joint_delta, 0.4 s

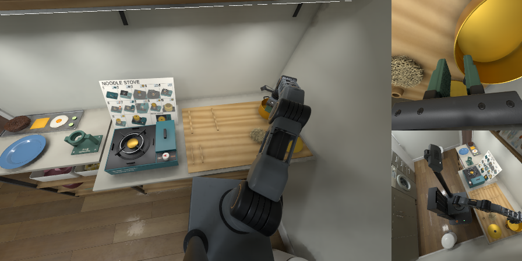R joints 24 62 48 -1 68 -71, 631 -259 107, 2 -2 -100, 73 -68 3, 24. Torso joints 478. Base. Camera 12 171 715, 57 4 -82, 7 -100 0

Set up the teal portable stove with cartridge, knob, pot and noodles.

R501516502500481494500 B500500500
